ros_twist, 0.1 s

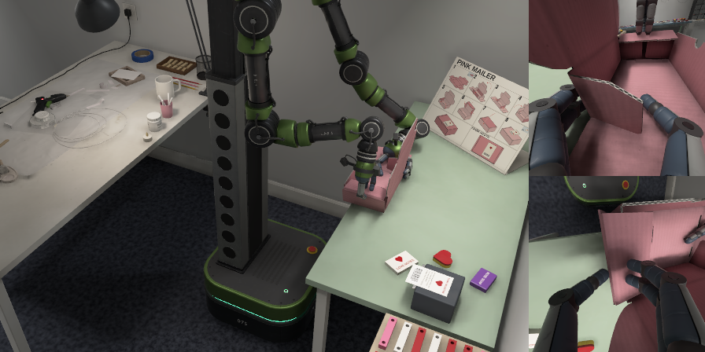R 425 -127 880, 4 27 -96, 0 96 27, 23, tips 0 -20 145, 12 22 147, -12 19 146. L 457 91 820, 23 -95 -22, -96 -20 -18, 68, tips 0 42 145, 12 -45 147, -12 -41 147. Base. Camera 803 -1580 2052, -37 71 -60, 89 46 0

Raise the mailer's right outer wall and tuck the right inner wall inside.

right_twist: {linear: {x: -0.001, y: 0.013, z: 0.040}, angular: {x: 0.35, y: -0.04, z: -0.04}}
right_gripper: {position: 0.033}
right_thumb: {thumb_x: 0.000, thumb_y: -0.074, thumb_z: 0.000}
right_index: {index_x: 0.000, index_y: 0.078, index_z: 0.009}
right_middle: {middle_x: 0.000, middle_y: 0.086, middle_z: 0.000}
left_twist: {linear: {x: 0.000, y: 0.000, z: 0.000}, angular: {x: -0.01, y: -0.03, z: -0.01}}
left_gripper: {position: 0.067}
left_thumb: {thumb_x: 0.000, thumb_y: 0.000, thumb_z: 0.000}
left_index: {index_x: 0.000, index_y: 0.000, index_z: 0.000}
left_middle: {middle_x: 0.000, middle_y: 0.000, middle_z: 0.000}
cmd_vel: {linear: {x: 0.000, y: 0.000}, angular: {z: 0.00}}
